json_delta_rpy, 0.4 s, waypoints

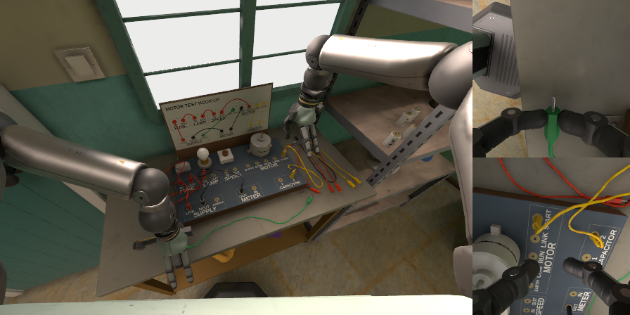R 633 -219 164, -9 12 -99, -85 -52 1, 22, tips 0 -20 145, 23 100 131, 0 19 146, -23 103 129. L 286 167 25, -8 -2 -100, 97 21 -8, 8, tips 0 15 129, 23 -89 140, 0 -11 131, -23 -85 142. Base. Head -1 50. Camera 133 -1 659, 64 -1 -77, -2 -100 0

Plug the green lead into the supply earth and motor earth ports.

{"right": {"position": {"x": 18.7, "y": 2.8, "z": -47.0}, "rotation": {"roll": 2.6, "pitch": 0.4, "yaw": -25.3}, "thumb": {"thumb_x": 0.0, "thumb_y": -0.3, "thumb_z": -0.4}, "index": {"index_x": 0.0, "index_y": 3.0, "index_z": -2.9}, "middle": {"middle_x": 0.0, "middle_y": 0.1, "middle_z": 0.0}, "ring": {"ring_x": 0.0, "ring_y": -0.7, "ring_z": 0.1}}, "left": {"position": {"x": -0.2, "y": -0.1, "z": 0.0}, "grip": 0.00, "thumb": {"thumb_x": 0.0, "thumb_y": -3.5, "thumb_z": -1.6}, "index": {"index_x": 0.0, "index_y": 0.3, "index_z": 0.2}, "middle": {"middle_x": 0.0, "middle_y": 4.5, "middle_z": -2.2}, "ring": {"ring_x": 0.0, "ring_y": 0.1, "ring_z": 0.1}}, "base": {"forward": 0.1, "left": 0.0, "turn_left": 0.0}}
